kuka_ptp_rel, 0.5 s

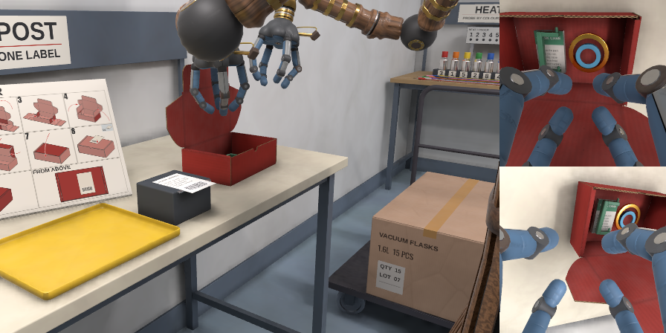R joints 56 49 -73 104 69 -99 -17, 654 -207 1088, 0 37 -93, 56 77 31, 69, tips 0 -47 179, 40 0 179, 0 42 179, -41 0 179. L joints 33 53 -80 99 57 -97 15, 658 41 1040, 1 -12 -99, -72 69 -10, 38, tips 0 29 179, 29 0 179, 0 -29 179, -28 1 178. Torso joints 532. Base. Camera -103 1083 1264, 52 -80 -29, -84 -54 0

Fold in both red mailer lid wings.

R: PTP_REL {A1 -2.01, A2 2.16, A3 0.44, A4 -3.85, A5 1.60, A6 2.97, A7 -16.54}
R: GRIP(41.5)
R: SET_thumb({thumb_x 0.0, thumb_y 11.6, thumb_z -2.5})
R: SET_index({index_x -13.5, index_y 0.0, index_z -4.4})
R: SET_middle({middle_x 0.0, middle_y -14.5, middle_z -4.4})
R: SET_ring({ring_x 14.5, ring_y 0.0, ring_z -4.4})
L: PTP_REL {A1 14.39, A2 -0.52, A3 1.28, A4 5.99, A5 6.32, A6 0.43, A7 -15.23}
SET_torso({t1 0.9})
